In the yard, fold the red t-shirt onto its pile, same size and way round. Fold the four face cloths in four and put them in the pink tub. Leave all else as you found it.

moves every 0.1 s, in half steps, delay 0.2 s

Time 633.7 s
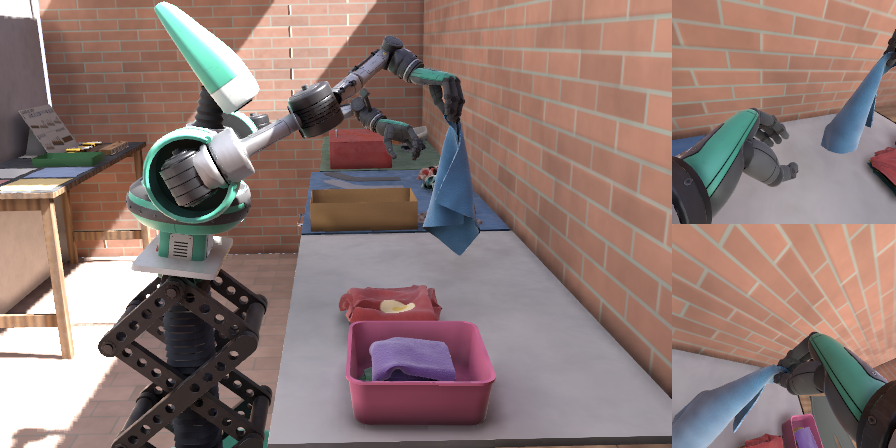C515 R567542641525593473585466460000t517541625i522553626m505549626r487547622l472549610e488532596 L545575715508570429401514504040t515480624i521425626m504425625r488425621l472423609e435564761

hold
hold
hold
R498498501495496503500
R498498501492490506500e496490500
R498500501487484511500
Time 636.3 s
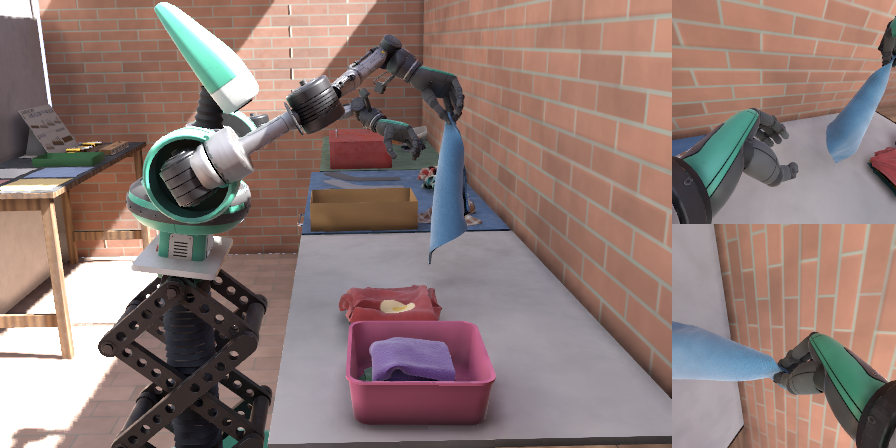C515 R566543641533573440587503550000t517541625i522553627m505549626r487547622l472549610e488529588 L545575715508570429401514504040t515480624i521425626m504425625r488425621l472423609e435564761

R496502500480474505500
R496502500480474505500
R496502502479474503500
R497502499481474502500
R497502499481474502500
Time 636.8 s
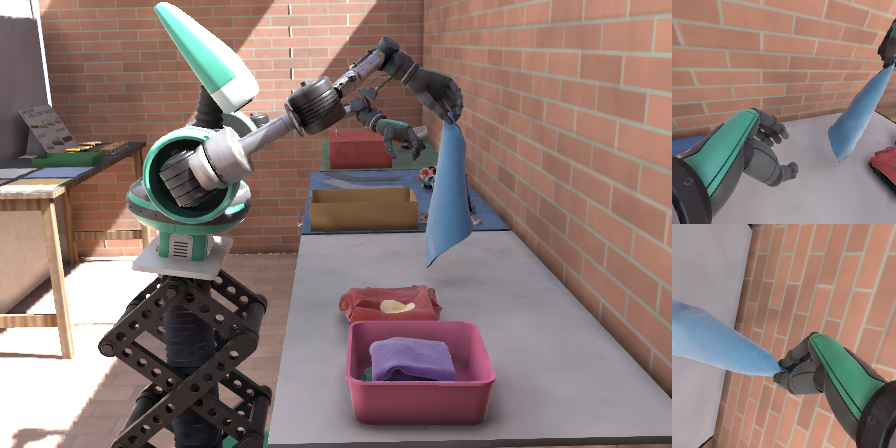C515 R566544641545563436572517567000t518541625i522553627m505549626r487547622l472549610e488529585 L545575715508570429401514504040t515480624i521425626m504425625r488425621l472423609e435564761

R496500500481474502500
R495502498480474501500
R495502498480474501500
R496502497480474501500
R496502497480474501500
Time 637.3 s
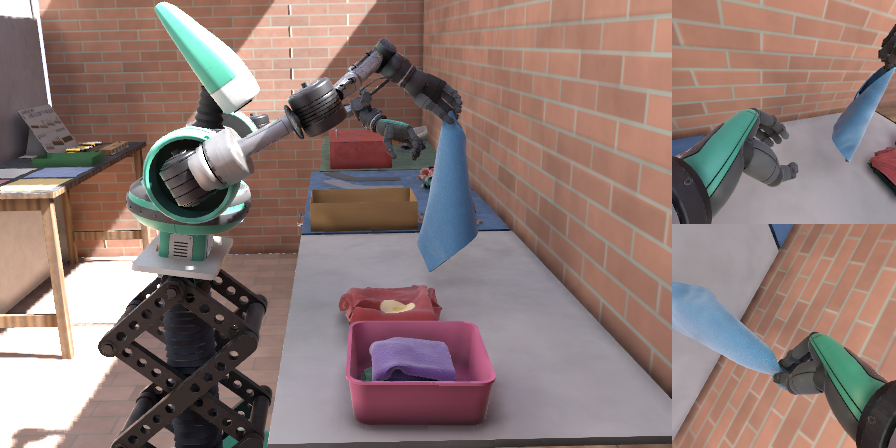C515 R565544641559552438554531578000t518541625i522553627m505549626r487547622l472549610e489530580 L545575715508570429401514504040t515480624i521425626m504425625r488425621l472423609e435564761

R496502500479474499500
R496502497479474499500
R496502497479474499500
R496502497479474499500
R495502498479474499500
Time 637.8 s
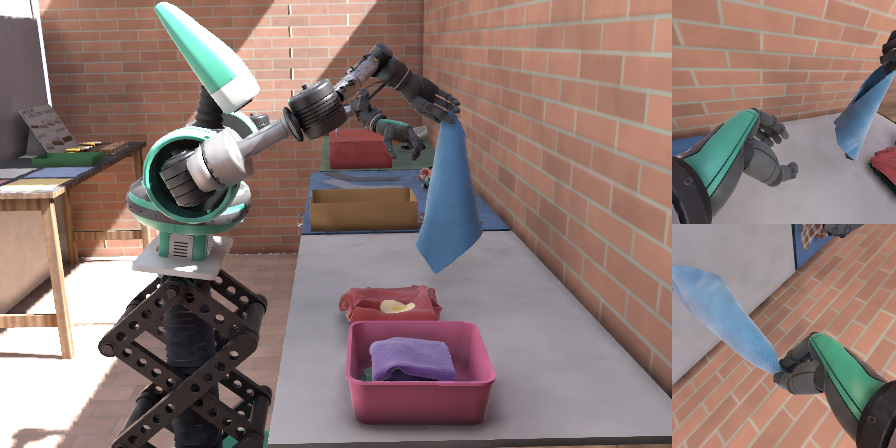C515 R565544641573541445535546581000t518541625i522553627m505549626r487547622l472549610e489530575 L545575715508570429401514504040t515480624i521425626m504425625r488425621l472423609e435564761

R496502497481474498500
R496502497480474496500
R496502497480474496500
R498502496480474496500
R498502496479474494500
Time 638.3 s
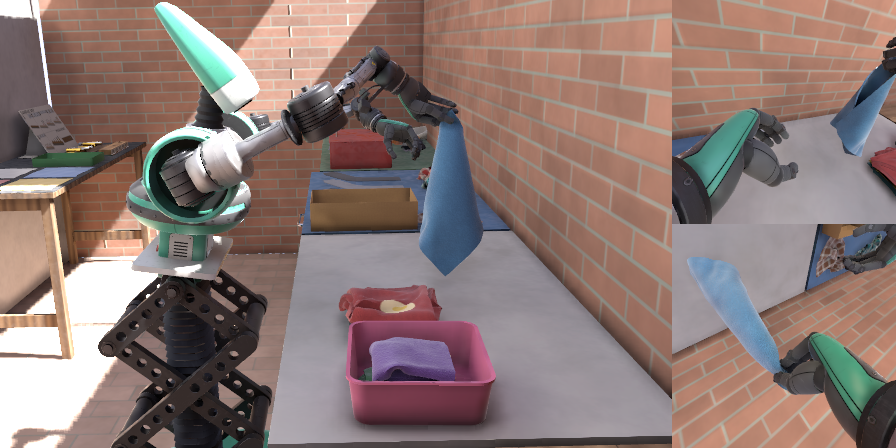C515 R565544641585530457518560578000t518541625i522553627m505548626r487547622l472549610e489531570 L545575715508570429401514504040t515480624i521425626m504425625r488425621l472423609e435564761

R497502495479474494500
R496502495481474494500
R496500497481476494500e493498477
R498500496481476494500
R498500496480474492500
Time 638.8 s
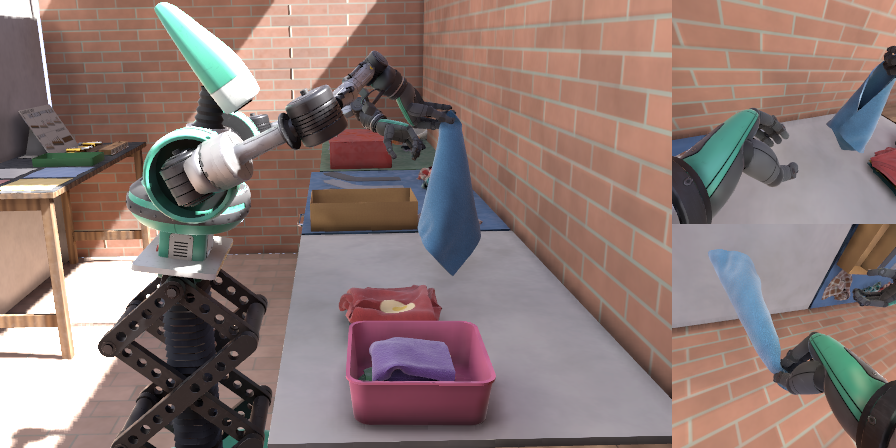C515 R564545641595520474503573569000t518542625i522553627m505548626r487547622l472549610e489532564 L545575715508570429401514504040t515480624i521425626m504425625r488425621l472423609e435564761

R498504496480474492500
R497502495480474492500
R499502494481476494500
R498500496483478493500
R499500498485480492500
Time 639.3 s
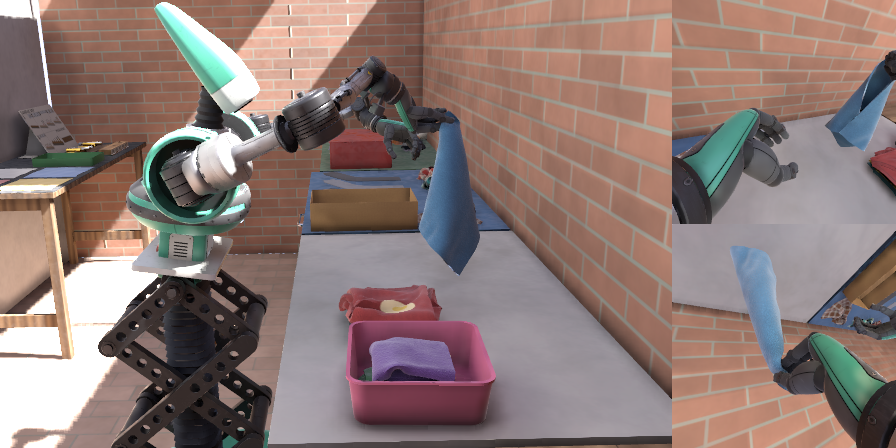C515 R564545641599510494495584555000t518542625i522554627m505548626r487547622l472549610e488533558 L545575715508570429401514504040t515480624i521425626m504425625r488425621l472423609e435564761

R499500498488482493500
R499502498490486494500
R499500498491490495500
R499500498
hold
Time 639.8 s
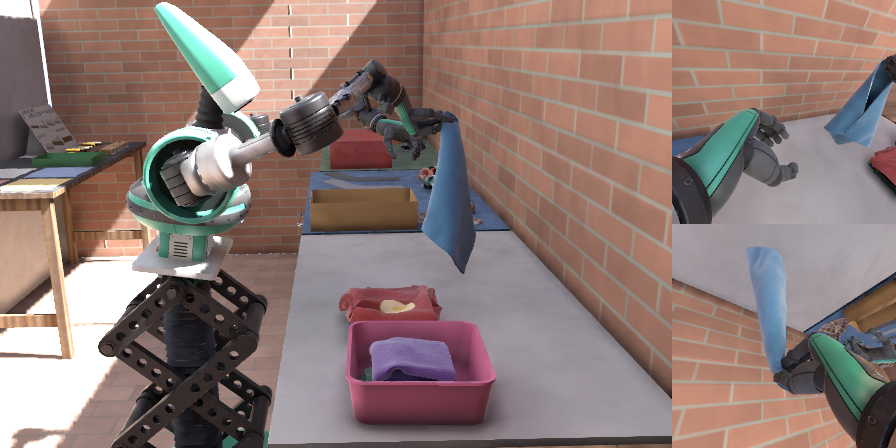C515 R564545641599504510492590542000t518542625i522554627m505548626r487547622l472549610e487534553 L545575715508570429401514504040t515480624i521425626m504425625r488425621l472423609e435564761

hold
hold
hold
hold
hold
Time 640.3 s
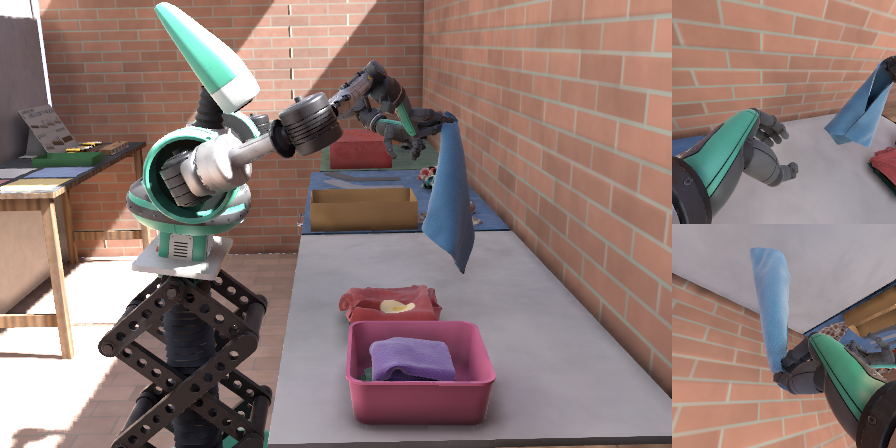C515 R564545640599503512492591540000t518542625i522554627m505548626r487547622l472549610e487535553 L545575715508570429401514504040t515480624i521425626m504425625r488425621l472423609e435564761

hold
hold
hold
hold
hold
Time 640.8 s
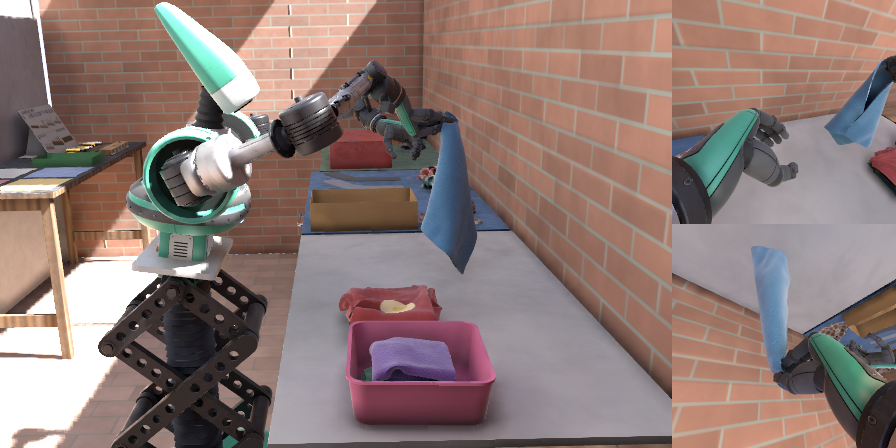C515 R564545640599503512492591540000t518542625i522554627m505548626r487547622l472549610e487535553 L545575715508570429401514504040t515480624i521425626m504425625r488425621l472423609e435564761

hold
hold
hold
hold
hold
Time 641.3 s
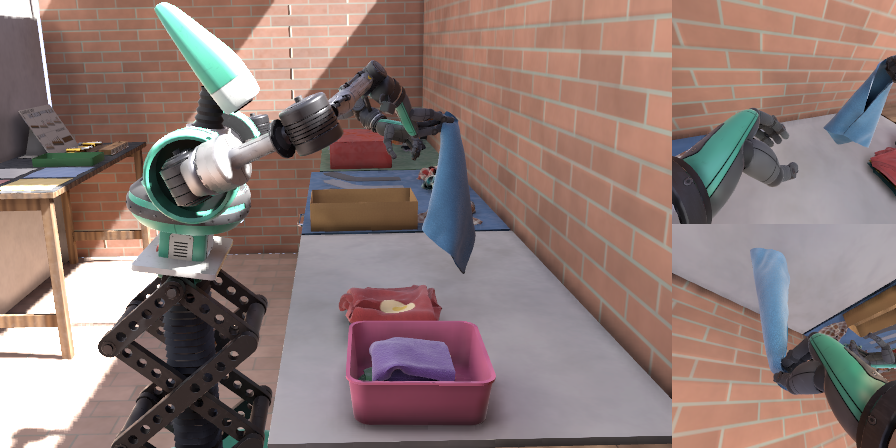C515 R564545640599503512492591540000t518542625i522554627m505548626r487547622l472549610e487535553 L545575715508570429401514504040t515480624i521425626m504425625r488425621l472423609e435564761

hold
hold
hold
hold
hold
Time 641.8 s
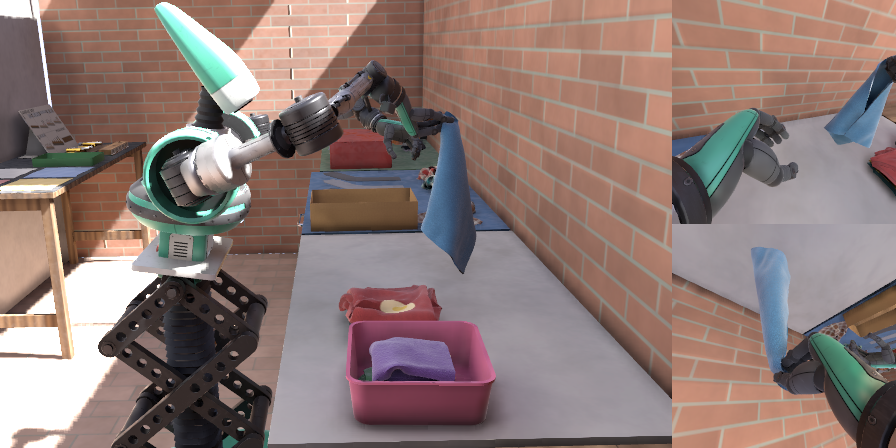C515 R564545640599503512492591540000t518542625i522554627m505548626r487547622l472549610e487535553 L545575715508570429401514504040t515480624i521425626m504425625r488425621l472423609e435564761

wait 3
R498498501499494498500 L501500497499502503500
R497498504499488498500 L503502492497502504500
R497498504497482499500 L505504488497502504500
R500498504497480499500 L505506487495504504500
R498496505497478499500e494504483 L505506487494504505500
R498494505496476497500 L505504488494504505500
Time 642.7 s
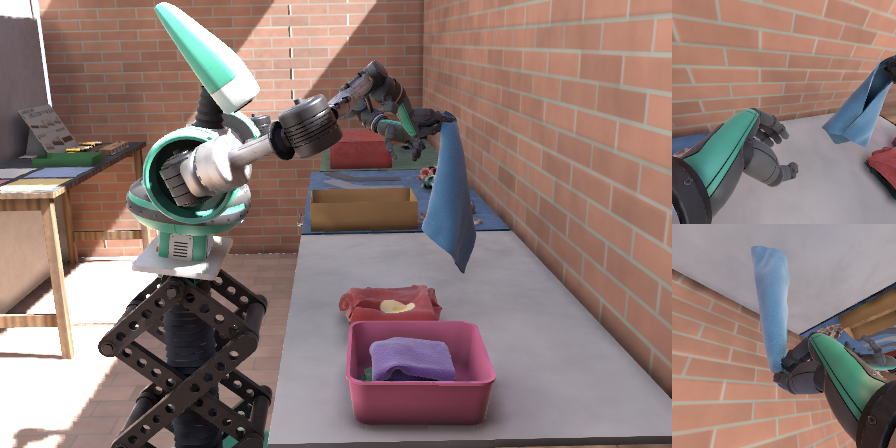C515 R564545641598503520490592539000t518542625i522554627m505548626r487547622l472549610e486536551 L545576714505569428401513505040t515480624i521425626m504425625r488425621l472423609e437564760

R498494505496474497500 L506504486495504504500
R498496505497476499500 L506506486495504504500
R498498505497476499500 L506506486494504505500
R499498507496476497500 L506506486494504505500
R499496507496474497500 L506506486494502505500
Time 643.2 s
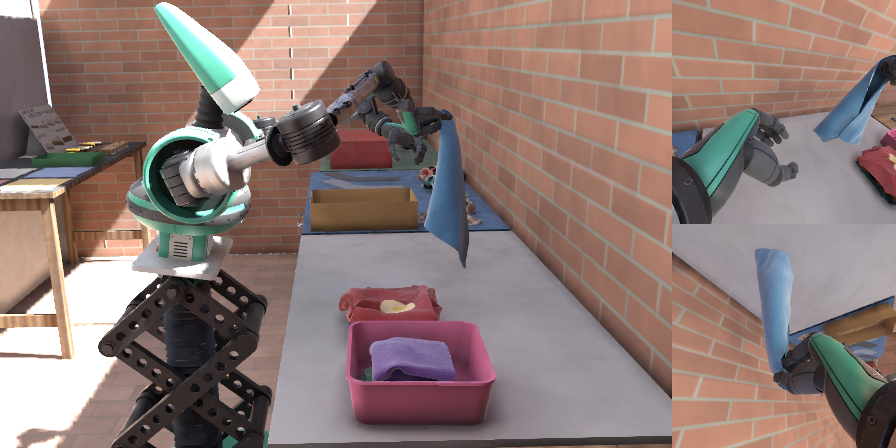C515 R563544644592502540484593534000t518542625i522554627m505548626r487547622l472549610e486538548 L547577710500565424401508508040t515480624i521425626m504425625r488425621l472423609e441566759

R499496507497474499500 L506506486494502505500
R498496505497476499500 L506506486493504503500
R499498507496476497500 L505504487495504503500
R499496507496476497500 L505504487495504504500
R499496507497478499500 L505504488495504504500
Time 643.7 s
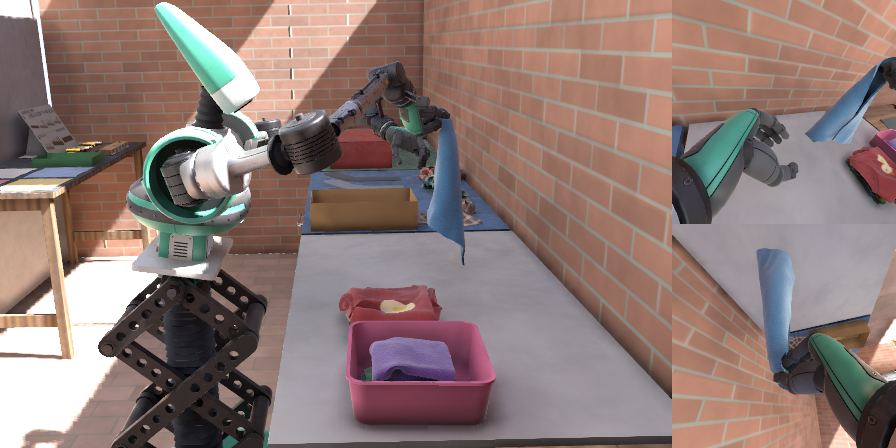C515 R562544646581502559478594527000t518542625i522554627m505548626r487547622l472549610e487542546 L548579707494561421401504511040t515480624i521425626m504425625r488425621l472423609e445567758

R500496504497482499500 L505506488495504504500
R500496504497484499500 L505504491495502504500
R500498504499486498500 L504502494
R499498503499490498500 L502502495498502501500
R498500501 L500502496498502501500
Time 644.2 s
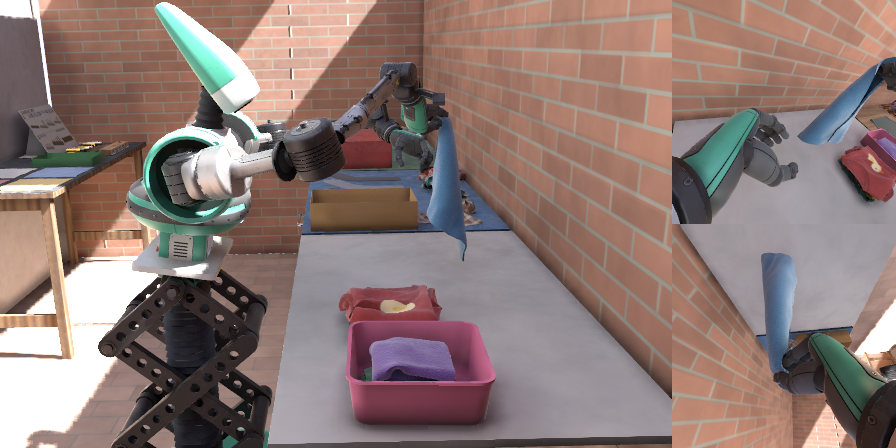C515 R562543648569503573475595520000t518542625i522554627m505548626r487547622l472549610e488546548 L550580704489557418401501514040t515480624i521425626m504425625r488425621l472423609e448569757

hold
hold
hold
hold
R500498500
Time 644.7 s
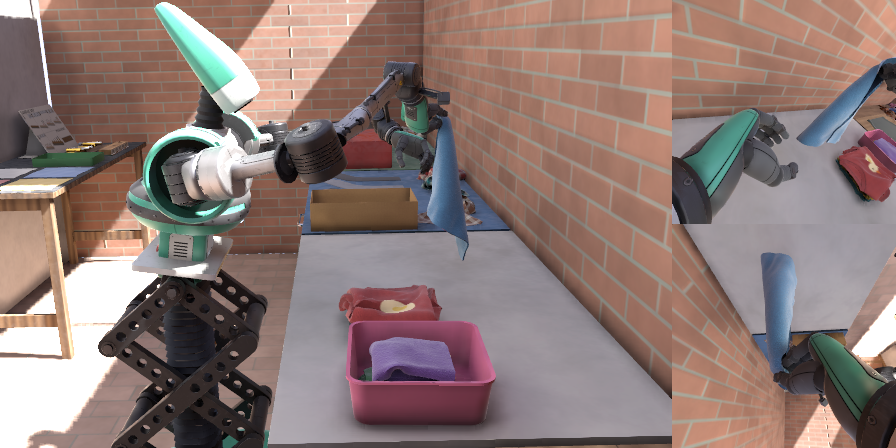C515 R562543649565503576475595519000t518542625i522554627m505548626r487547622l472549610e489546548 L550580703488556418401500514040t515480624i521425626m504425625r488425621l472423609e449569757

hold
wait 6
R497500499494500501500
R497500499487502502500e498476510
R496500502482504504500
R495500503478504504500
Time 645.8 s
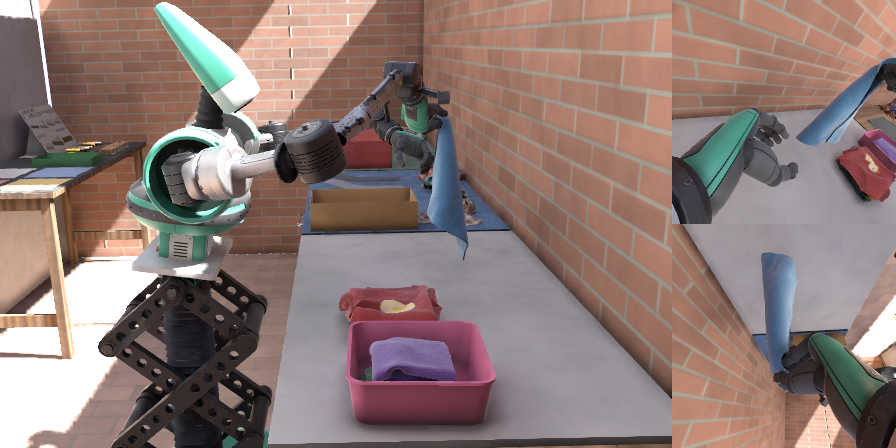C515 R562543649566504575474595517000t518542625i522554627m505548626r487547622l472549610e489546549 L550580703488556418401500514040t515480624i521425626m504425625r488425621l472423609e449569757

R495502503476504505500
R496500502474506506500
R496502500473506504500
R494502501473506504500
R495502503474506506500
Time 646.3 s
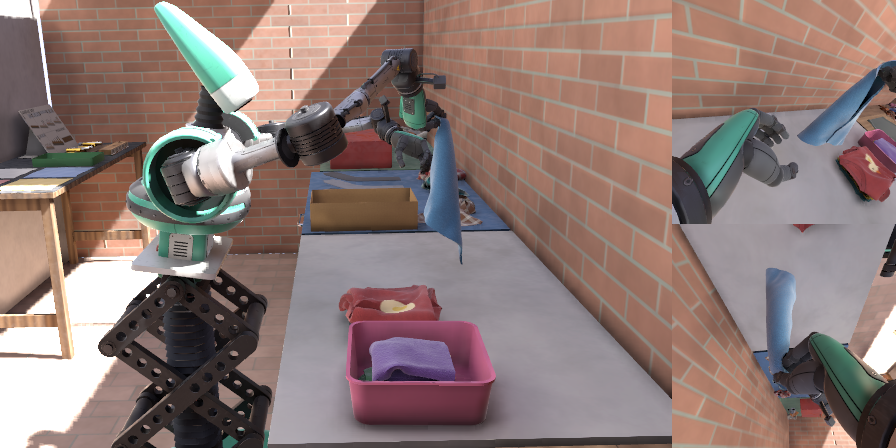C515 R561544649568521571471596500000t518542625i522554627m505548626r487547622l472549610e489538555 L550580703488556418401500514040t515480624i521425626m504425625r488425621l472423609e449569757

R495500503474506506500
R496502502476506505500
R496502502477506502500
R496502502478504504500
R496500502482504504500
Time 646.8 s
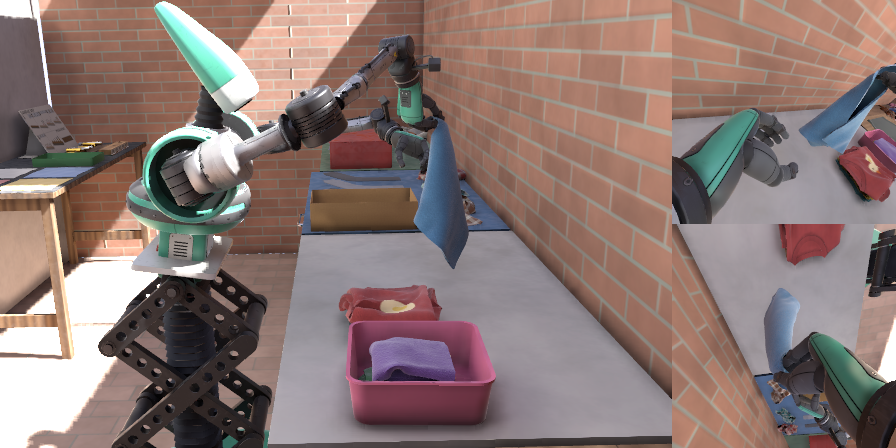C515 R560545649570539560466592480000t518542625i522554627m505548626r487547622l472549610e489532565 L550580703488556418401500514040t515480624i521425626m504425625r488425621l472423609e449569757

R499500503486504503500
R498500501489504501500
R498500501494502501500
hold
hold
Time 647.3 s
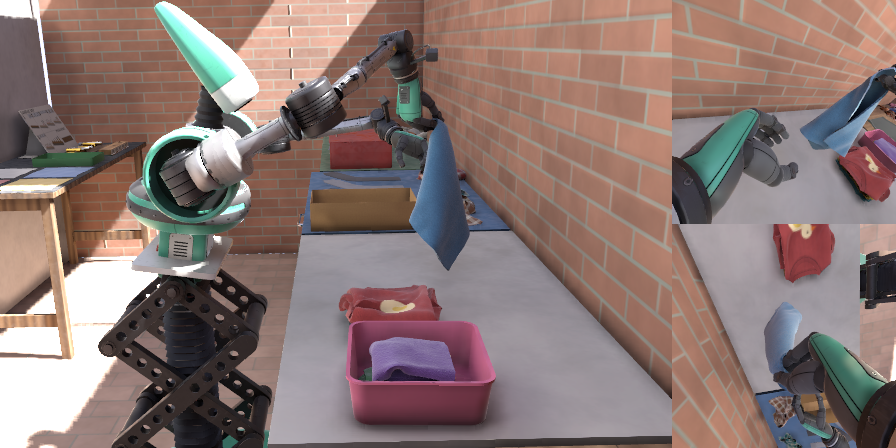C515 R559546649570549551463587467000t518542625i522554627m505548626r487547622l472549610e488529573 L550580703488556418401500514040t515480624i521425626m504425625r488425621l472423609e449569757

hold
hold
hold
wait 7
L503502488498504501500t500498500i500503500m500502500r500502500l500502500
L510504475496508502500t500497500i500502500m500501500r500505500l500504500
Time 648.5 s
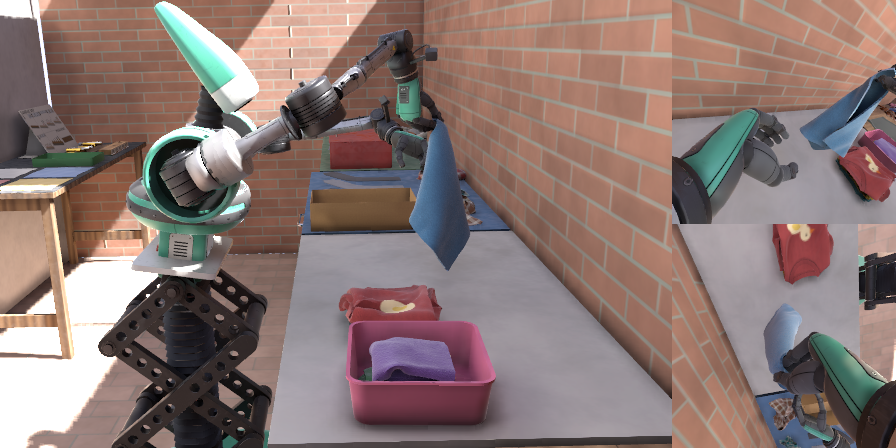C515 R559546649570550550462587467000t518542625i522554627m505548626r487547622l472549610e488529573 L550580703488556418401500514040t515480624i521425626m504425625r488425621l472423609e449569757

L515508462495514503500t501486498i500508499m500504499r500504500
L518510455492516502500t500499500i500501500m500501500
L520512450492518502500t501491498i500507499m500504499
L521512447492518502500t499505501i500499500m500501500
L520510446492520502500e554510465
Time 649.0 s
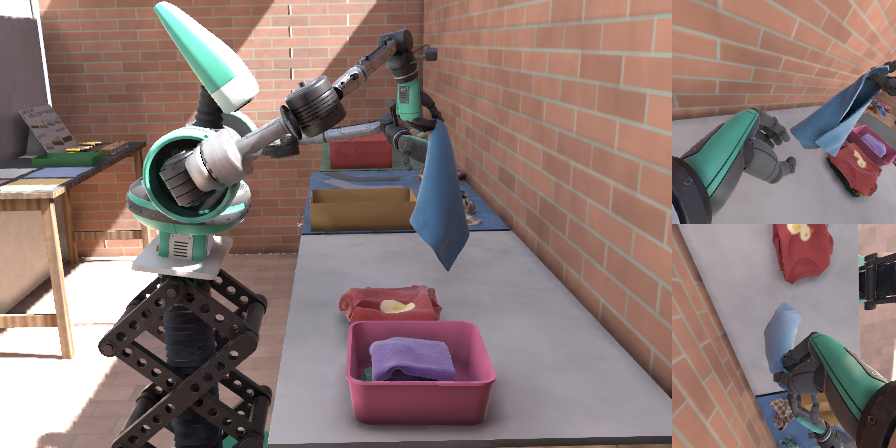C515 R559546649570550550462586467000t518542625i522554627m505548626r487547622l472549610e488529573 L553582695479552417403500524029t515473624i521431625m504428625r488429621l472427609e456572753

Re498496501 L520510446493520503500m500500501
L521510447493518503500
L518510449492518502500i500499500
L517510456492516502500
L515508462495512503500
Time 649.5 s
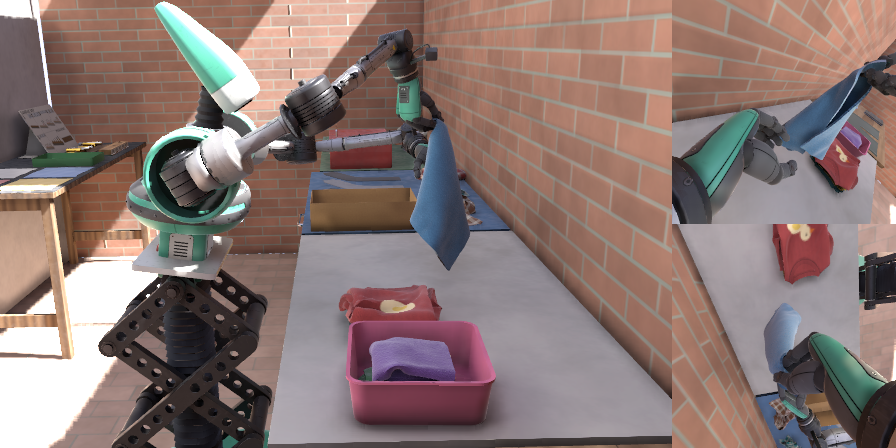C515 R559546649570550551462587467000t518542625i522554627m505548626r487547622l472549610e488528573 L558585681463545419409499541032t515477624i521430625m504430625r488429621l472427609e470575743

L510506471496510502500
L507504479497508499500
L504500489497504499500
hold
hold
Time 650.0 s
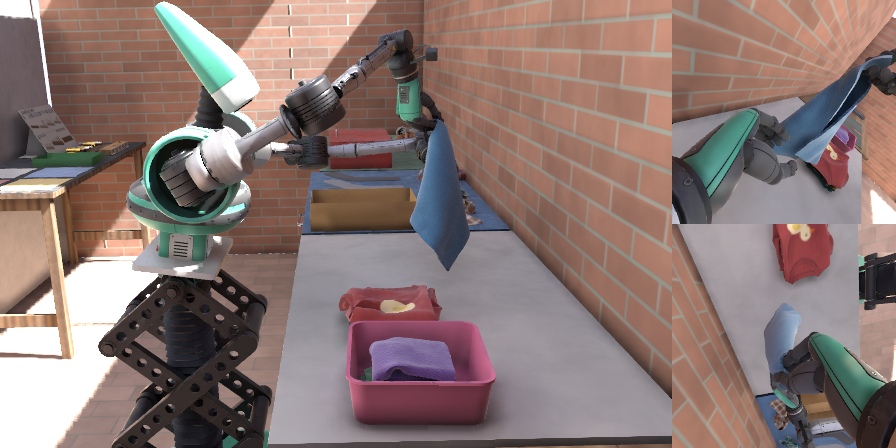C515 R559546649570550550462587467000t518542625i522554627m505548626r487547622l472549610e488528573 L561587673454541421414501551032t515477624i521430625m504430625r488429621l472427609e479577734

hold
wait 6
L498502492
L497506484
L493510477
L491510473
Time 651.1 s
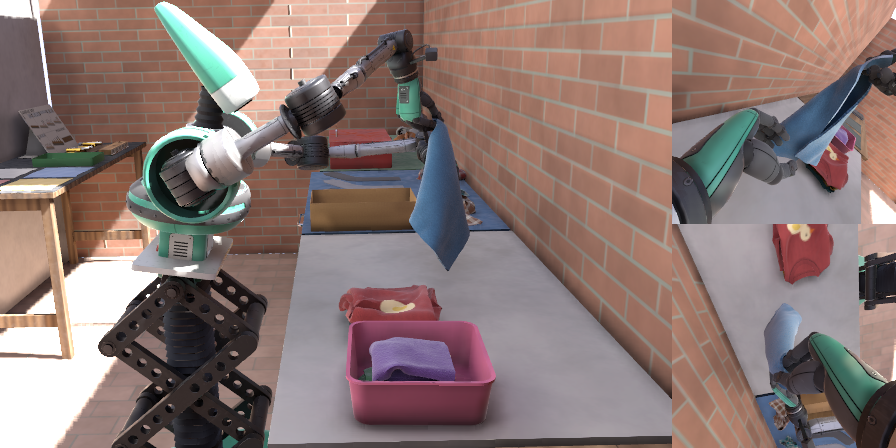C515 R559546649570550550462587467000t518542625i522554627m505548626r487547622l472549610e488528573 L560587672454541421414501550032t515477624i521430625m504430625r488429621l472427609e479577733

L490510471
L488512470
L487514469
L487512469
L485512469
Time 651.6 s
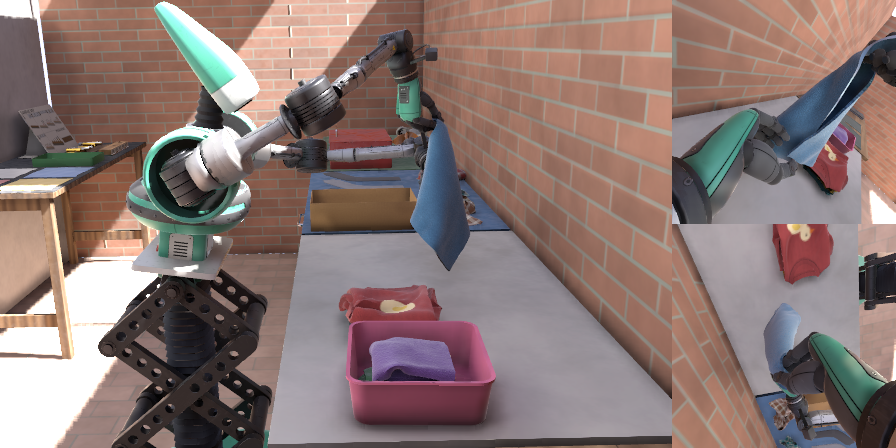C515 R559546649570550550462587467000t518542625i522554627m505548626r487547622l472549610e488528573 L558590665454541421414501550032t515477624i521430625m504430625r488429621l472427609e478580734

L484512472e493502508
L484512477
L484510481
L488508484
L489506487
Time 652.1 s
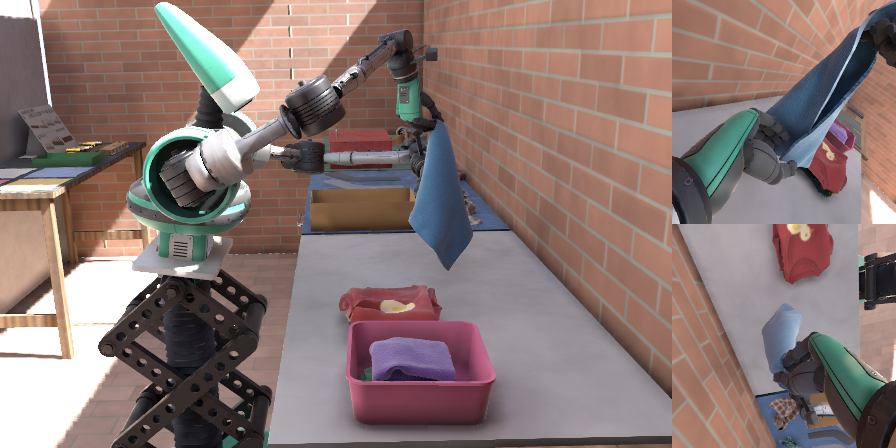C515 R559546649570550550462587467000t518542625i522554627m505548626r487547622l472549610e488528573 L554593658454541421414501550032t515477624i521430625m504430625r488429621l472427609e477581735

hold
hold
hold
hold
hold
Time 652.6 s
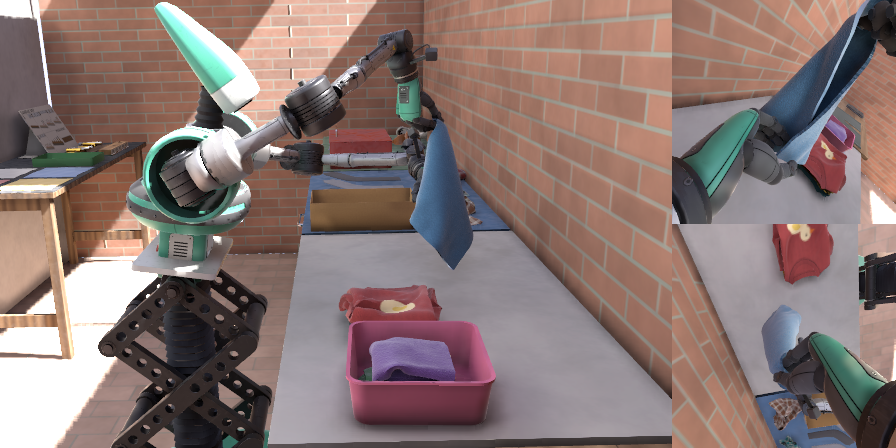C515 R559546649570550550462587467000t518542625i522554627m505548626r487547622l472549610e488528573 L553595656454541421414501550032t515477624i521430625m504430625r488429621l472427609e475582736

hold
hold
hold
hold
hold
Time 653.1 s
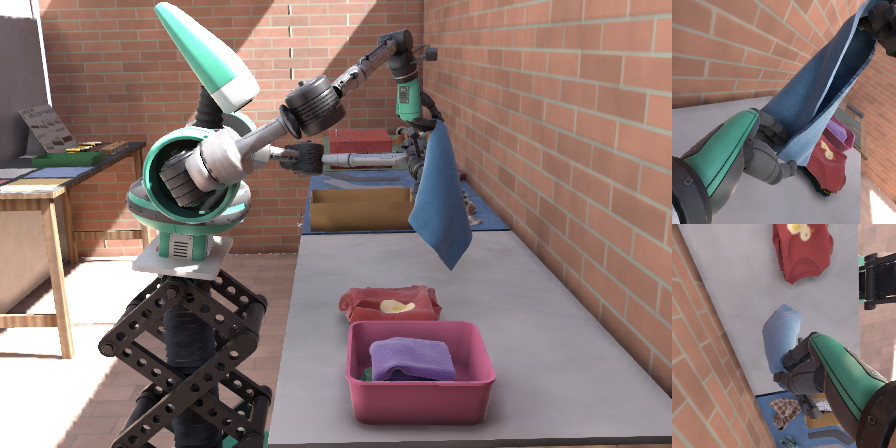C515 R559546649570550550462587467000t518542625i522554627m505548626r487547622l472549610e488528573 L553595656454541421414501550032t515477624i521430625m504430625r488429621l472427609e475582736

hold
hold
hold
hold
hold
L495498498t500495500i500504500m500506500r500504500l500505500
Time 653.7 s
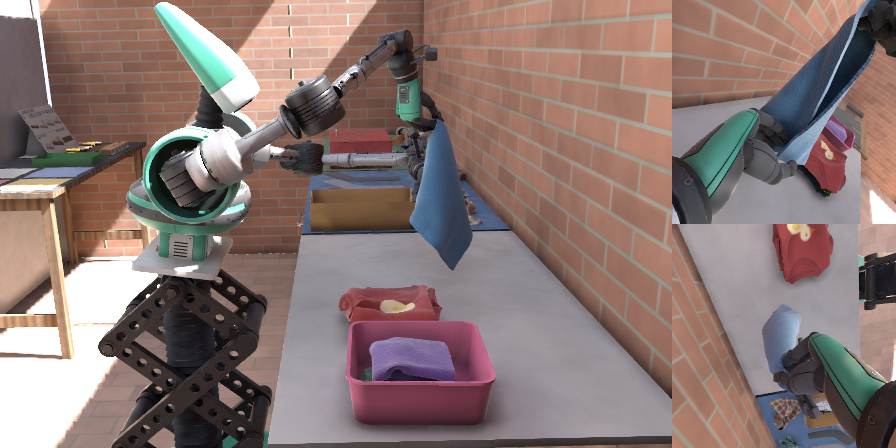C515 R559546649570550550462587467000t518542625i522554627m505548626r487547622l472549610e488528573 L553595656454541421414501550032t515477624i521430625m504430625r488429621l472427609e475582736

L491498495
L491498495t500495500i500504500m500506500r500504500l500505500
L492498497t500496500i500504500m500506500r500504500l500505500
Lt500496500i500504500m500506500r500504500l500505500
Lt500496500i500504500m500506500r500504500l500506500
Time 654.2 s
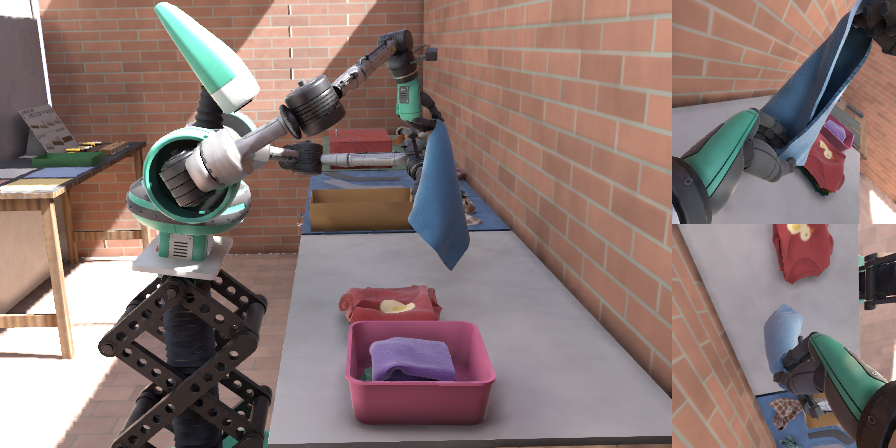C515 R559546649570550550462587467000t518542625i522554627m505548626r487547622l472549610e488528573 L551594655454541421414501550022t515472624i521434625m504436626r488433621l472433609e475582737

L500498500t500496500i500504500m500506500r500504500l500506500
Lt500496500i500504500m500506500r500504500l500506500
Lt500496500i500504500m500506499r500504500l501506500
Lt500495500i500504500m500506499r500504500l501506500
Lt500495500i500504500m500506500r500504500l500506500
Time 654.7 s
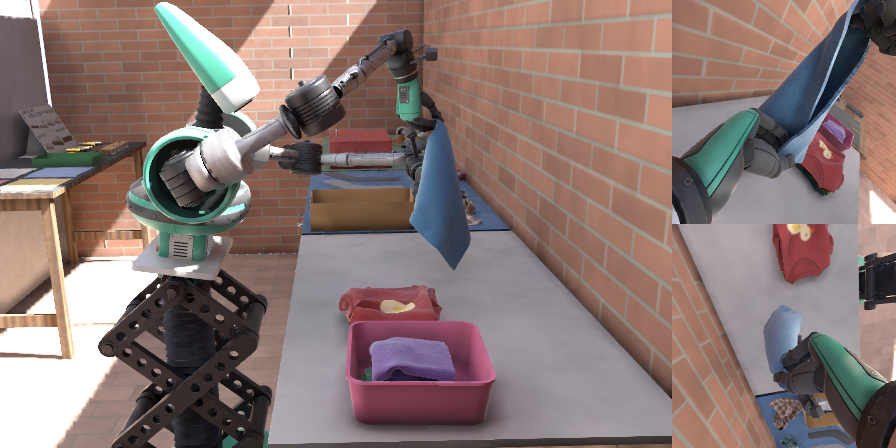C515 R559546649570550550462587467000t518542625i522554627m505548626r487547622l472549610e488528573 L551594655454541421414501550008t515466624i521440625m504446626r488440621l472442609e474582737

Lt500495500i500505500m500505500r500504500l500506500
Lt500494500i500505500r500504500
Lt500493500i500505500r500504500
Lt500492499i500506499r500505500
Lt500497498i500507498r500505500
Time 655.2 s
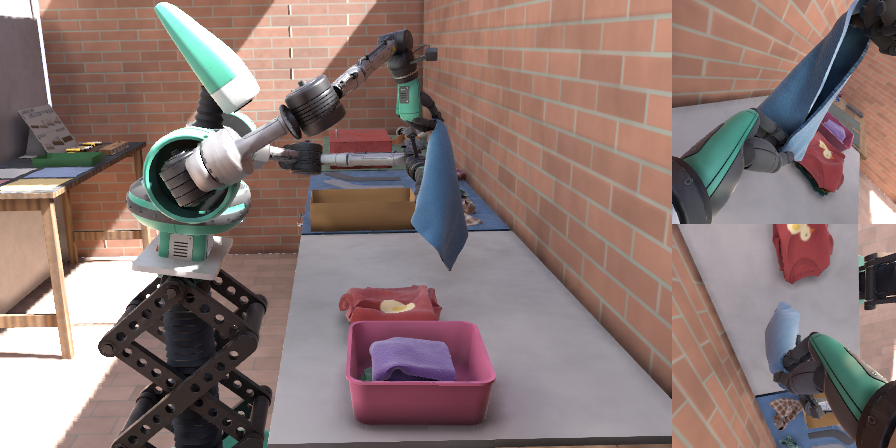C515 R559546649570550550462587467000t518542625i522554627m505548626r487547622l472549610e488528573 L551594655454541421414501550000t515462626i521445626m503450627r488446621l472450610e474582737

Lt500489496m501505498r500505500
Lt502474490i498513495m501509496
Lt504461481i497519491m502511494
Lt504458478i497522490m502512493
Li497522489
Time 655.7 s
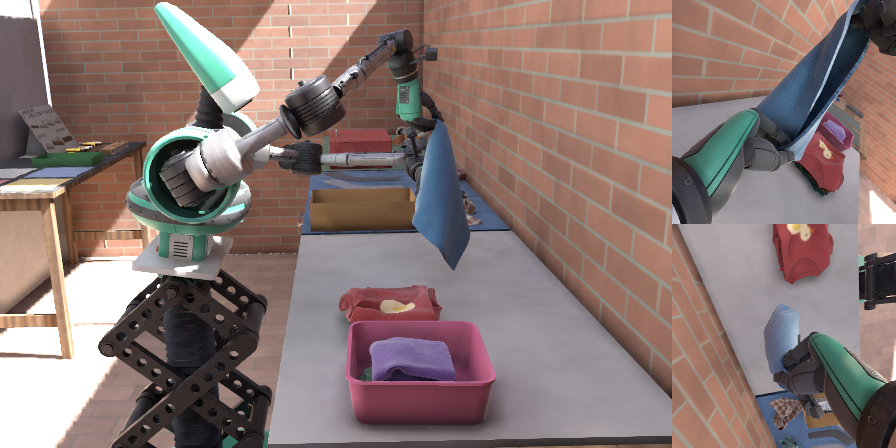C515 R559546649570550550462587467000t518542625i522554627m505548626r487547622l472549610e488528573 L551594655454541421414501550000t516460625i521447626m503452626r488452622l472451609e474582737

Lt504460478
hold
hold
hold
hold
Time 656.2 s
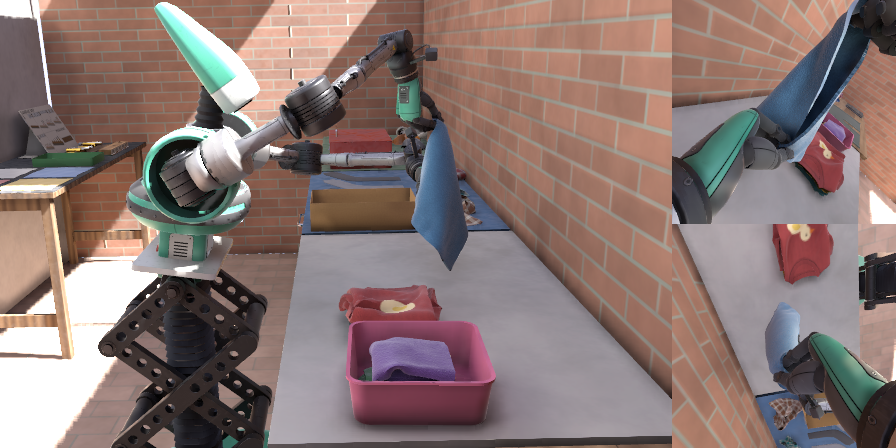C515 R559546649570550550462587467000t518542625i522554627m505548626r487547622l472549610e488528573 L551594655454541421414501550000t516459625i523447626m503453626r488453621l472451609e474582737

hold
hold
hold
hold
hold
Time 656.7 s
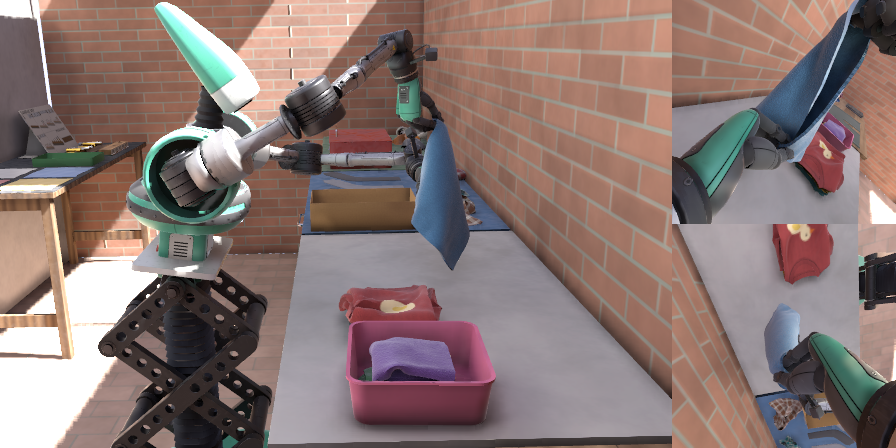C515 R559546649570550550462587467000t518542625i522554627m505548626r487547622l472549610e488528573 L551594655454541421414501550000t516459625i523447626m503453626r488453621l472451609e474582737

hold
R497498499503506501500 L497498504502500499500
R495498498504514500500 L495496509505498497500
R490496498509520500500 L493494512506498495500
R489496496512526501500 L491492513508498494500
R489496496512530503500e495492494 L491492518508496494500
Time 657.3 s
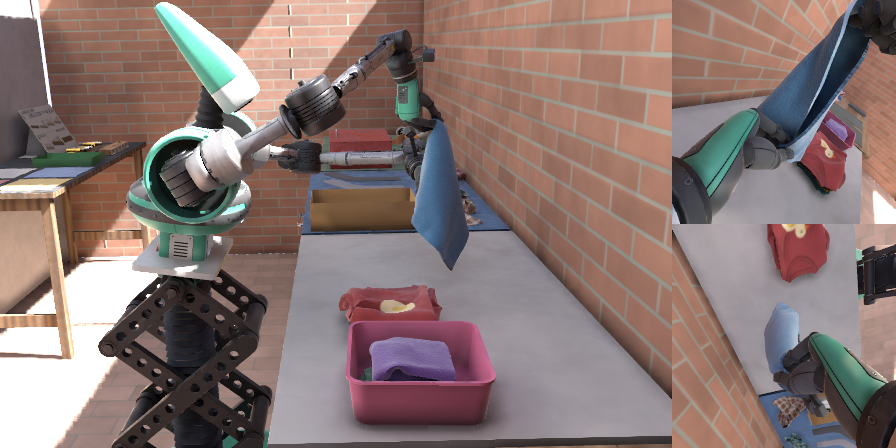C515 R559546649573549547460587471000t518542625i522554627m505548626r487547622l472549610e488528573 L551594656455543422413501550000t516459625i523447626m503453626r488453621l472451609e474582738

R489496496512530503500e492488493 L491492518508496494500
R488496497514530502500 L491492518508498494500
R489498496514530502500 L491492518510498493500
R489498496514530502500 L490492516510498493500
R489498496514530502500 L491490518510496493500
